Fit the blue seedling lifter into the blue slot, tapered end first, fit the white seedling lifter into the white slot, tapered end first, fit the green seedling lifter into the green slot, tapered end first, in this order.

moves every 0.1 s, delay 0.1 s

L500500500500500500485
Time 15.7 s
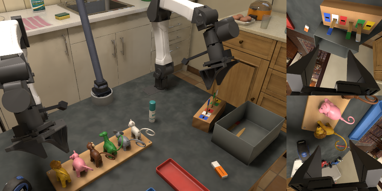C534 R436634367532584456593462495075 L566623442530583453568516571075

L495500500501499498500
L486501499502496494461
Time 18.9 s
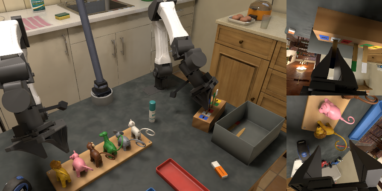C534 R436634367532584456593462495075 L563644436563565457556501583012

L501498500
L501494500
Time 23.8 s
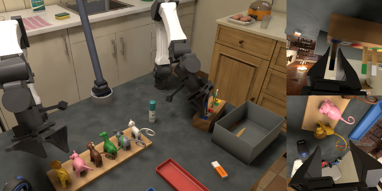C534 R436634367532584456593462495075 L558645431563564457556500583022

L488485510
L486484511
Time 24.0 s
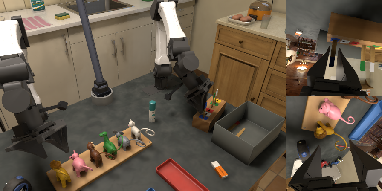C534 R436634367532584456593462495075 L556643432563564457557500582022

L487485511
L492488510500499500496
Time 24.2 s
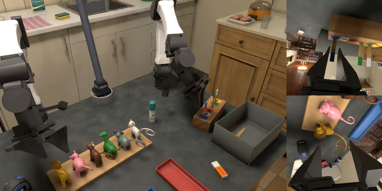C534 R436634367532584456593462495075 L553640434563564456557500582022

L499492512
L507493517500500500500
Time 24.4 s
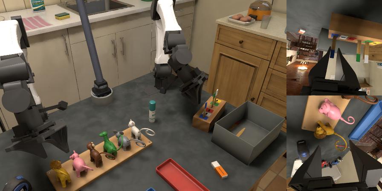C534 R436634367532584456593462495075 L552638436563564457556500583018

L514492523501500501500
L520493530
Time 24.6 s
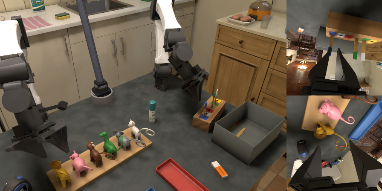C534 R436634367532584456593462495075 L553636439563564456556501583018

L525495535
L527497536501500501500
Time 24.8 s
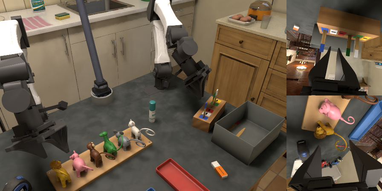C534 R436634367532584456593462495075 L557635444563564457556500583018

L527499533
L522501526
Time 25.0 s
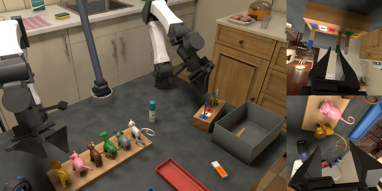C534 R436634367532584456593462495075 L563634451563565457556500583018

L517502519
L510501511
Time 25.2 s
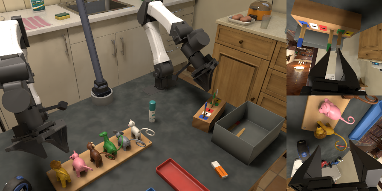C534 R436634367532584456593462495075 L567634456563565458556500583018

hold
L502500501
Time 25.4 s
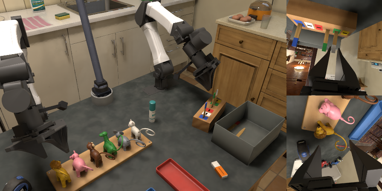C534 R436634367532584456593462495075 L568635458563566458556500583018

hold
hold
L504505497
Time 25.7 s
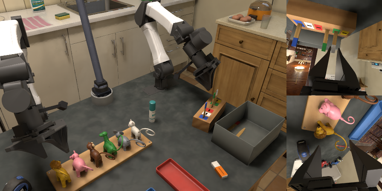C534 R436634367532584456593462495075 L568635458563566458556500583018

L509510494500501499500
L513514491
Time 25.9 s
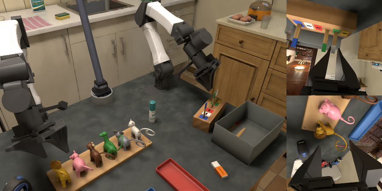C534 R436634367532584456593462495075 L569636458563566458556500583018

L514515490
L512513491500501500500
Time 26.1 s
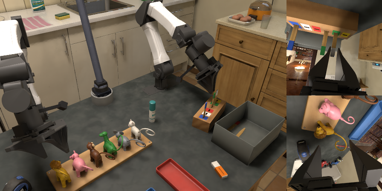C534 R436634367532584456593462495075 L572638456563565458556500583018

L509509493
L506506495
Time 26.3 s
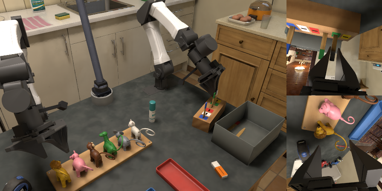C534 R436634367532584456593462495075 L574641455563565458556500583018

L503504497
L502503498
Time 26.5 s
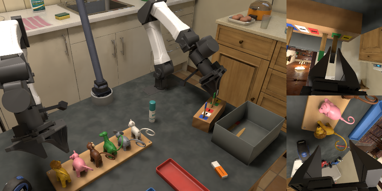C534 R436634367532584456593462495075 L575642454563565458556500583018

hold
hold
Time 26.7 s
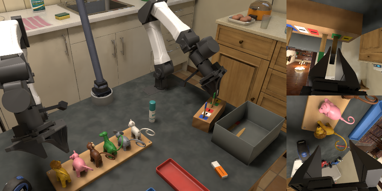C534 R436634367532584456593462495075 L575642454563566458556500583018

hold
L500500499500501500492
hold
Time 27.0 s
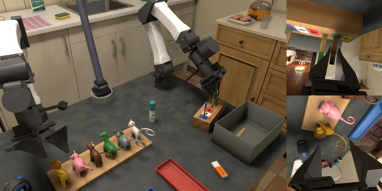C534 R436634367532584456593462495075 L575642454563566458556500583018

L500500499500500500495
hold
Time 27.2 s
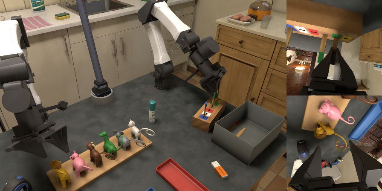C534 R436634367532584456593462495075 L575642454562566458556500583012

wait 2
L500497500
L500492501
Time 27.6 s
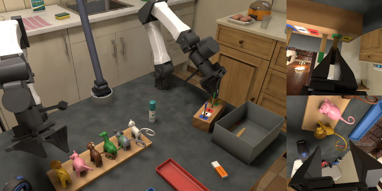C534 R436634367532584456593462495075 L575642453562566458556500583011

L499485501
L499479501
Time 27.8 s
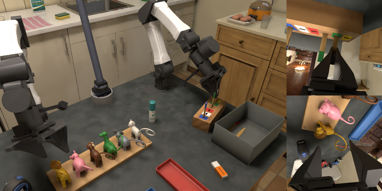C534 R436634367532584456593462495075 L575641453563566458556500583011

L500474501
L499471501
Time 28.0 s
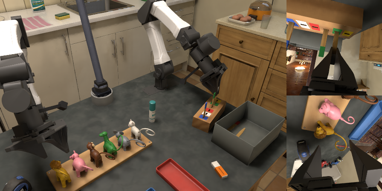C534 R436634367532584456593462495075 L575638453563565457556500583011

L495475502
L490484506
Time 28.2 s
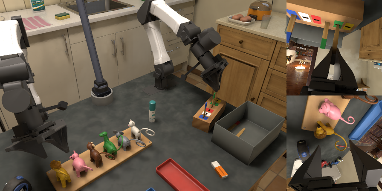C534 R436634367532584456593462495075 L575632453563565457557500583011

L485491505
L483494499
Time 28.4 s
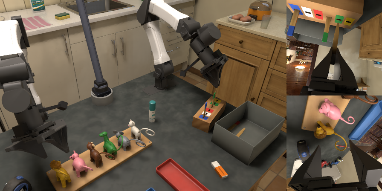C534 R436634367532584456593462495075 L573629454562565457557500582011

L481495490
L479498481
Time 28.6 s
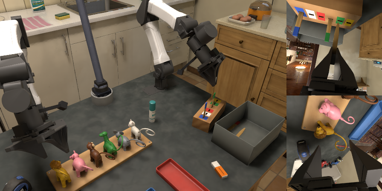C534 R436634367532584456593462495075 L570628454562566457557500582011

L477500475
L477500472499499500500
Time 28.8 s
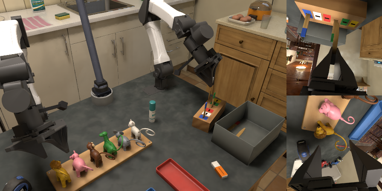C534 R436634367532584456593462495075 L566627451562565457557500582011

L482501473
L489502474
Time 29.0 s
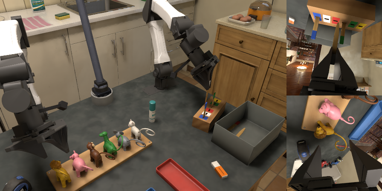C534 R436634367532584456593462495075 L562627445562565457557500582011

L498503478499500500500
L506501483
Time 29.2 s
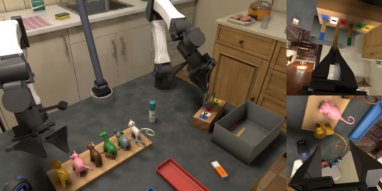C534 R436634367532584456593462495075 L560628441562565457556501583011

L508502489499500499500
L506506494
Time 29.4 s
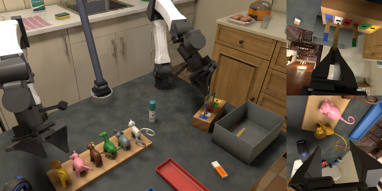C534 R436634367532584456593462495075 L560628437562565457556501583011

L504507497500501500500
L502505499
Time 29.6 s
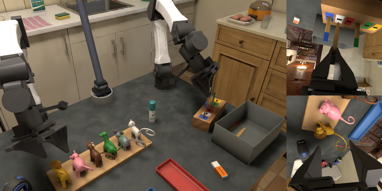C534 R436634367532584456593462495075 L562629436563565457556501583011

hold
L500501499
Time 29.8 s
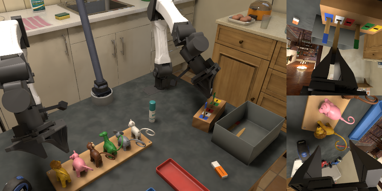C534 R436634367532584456593462495075 L562630436562565456557501582011

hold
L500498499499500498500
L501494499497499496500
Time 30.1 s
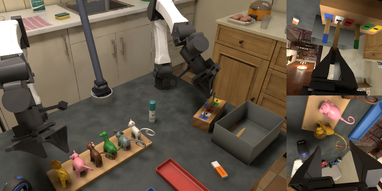C534 R436634367532584456593462495075 L562630436562565456557501582011

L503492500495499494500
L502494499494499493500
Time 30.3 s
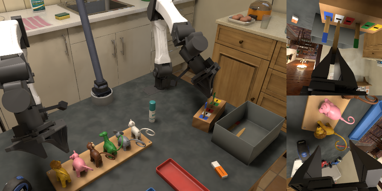C534 R436634367532584456593462495075 L562629436564562456556501583011

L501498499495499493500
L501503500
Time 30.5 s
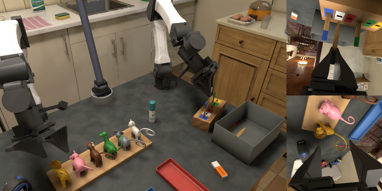C534 R436634367532584456593462495075 L562628436567558454556502583011

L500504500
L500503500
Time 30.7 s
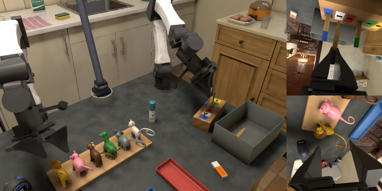C534 R436634367532584456593462495075 L563629436569556454555501583011

hold
hold
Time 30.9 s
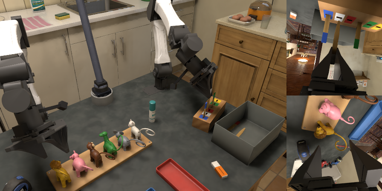C534 R436634367532584456593462495075 L562630436569556454555501583011

hold
L501501499
L501504498500500500500
L501505498
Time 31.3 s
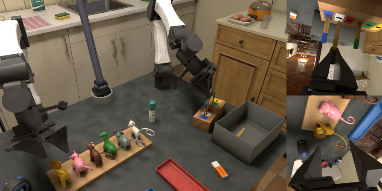C534 R436634367532584456593462495075 L562630436569556454555501583011

L501505498
L500504499
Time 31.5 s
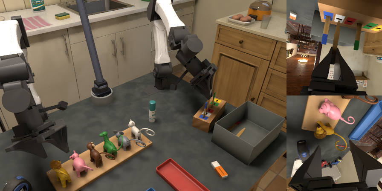C534 R436634367532584456593462495075 L563631436569556454555501583011

L500504499
L500505499
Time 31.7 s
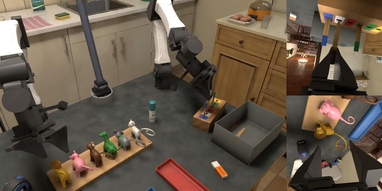C534 R436634367532584456593462495075 L563632436569556454555501583011

L500505499
hold
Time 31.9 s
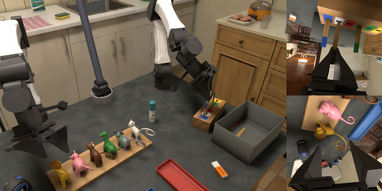C534 R436634367532584456593462495075 L563633436569556454555501583011

hold
L500501499
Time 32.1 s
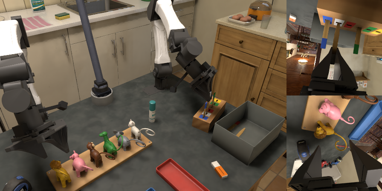C534 R436634367532584456593462495075 L563633436569556454555501583011

hold
L500501499
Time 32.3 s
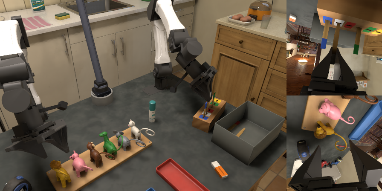C534 R436634367532584456593462495075 L563634436569556454555501583011

L500505499
L500510500500501500500
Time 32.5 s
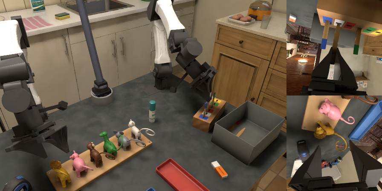C534 R436634367532584456593462495075 L563634436569556454555501583011

L500514500
L500515500
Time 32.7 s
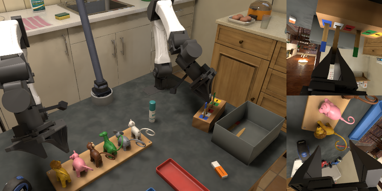C534 R436634367532584456593462495075 L563636436569556454555501583011

L500514499
L500512499
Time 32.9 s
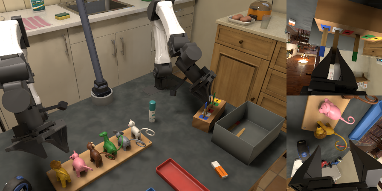C534 R436634367532584456593462495075 L563639436569556454555501583011

L500509499
L500506499
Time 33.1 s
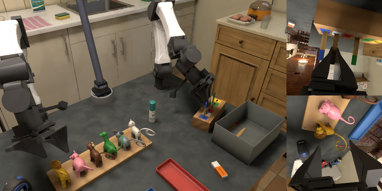C534 R436634367532584456593462495075 L563641436569556454555501583011

hold
L500502499
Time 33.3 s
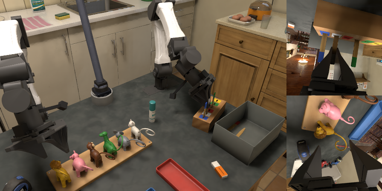C534 R436634367532584456593462495075 L563642436569556454555501583011

hold
hold
L499501499500501500510
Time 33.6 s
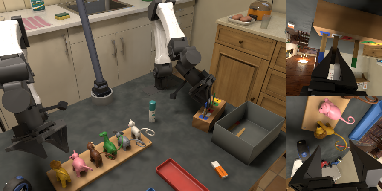C534 R436634367532584456593462495075 L563642436569556454555501583011

L499501499500501500506
L499500500
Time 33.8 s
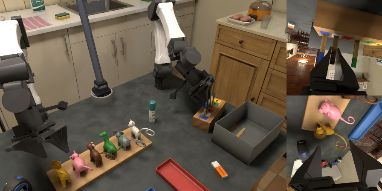C534 R436634367532584456593462495075 L563642436569556453555501583021

L497496502500500500500
L494492506
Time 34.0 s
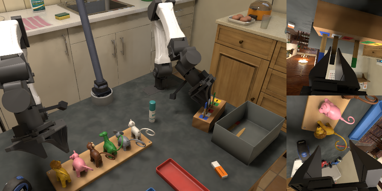C534 R436634367532584456593462495075 L563642436569556453556501583017

L490488509
L486486511
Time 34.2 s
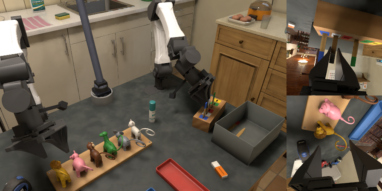C534 R436634367532584456593462495075 L562641437568556453556501583017

L485486511
L487488512500499500507
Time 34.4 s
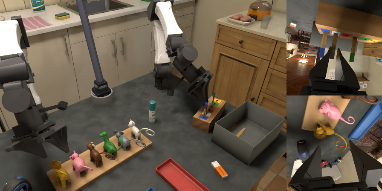C534 R436634367532584456593462495075 L559638438568556453556501583017

L495492513502500502500
L504496516504500504500
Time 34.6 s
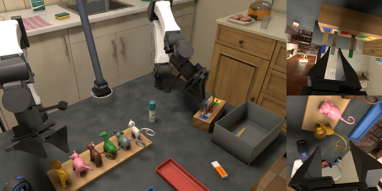C534 R436634367532584456593462495075 L556636440568556453556501583024

L513501520505500506500
L519505524506500507500
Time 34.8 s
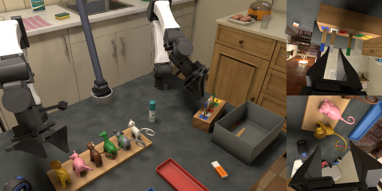C534 R436634367532584456593462495075 L557635443567558454556501583024

L520506521
L518506516502501503500
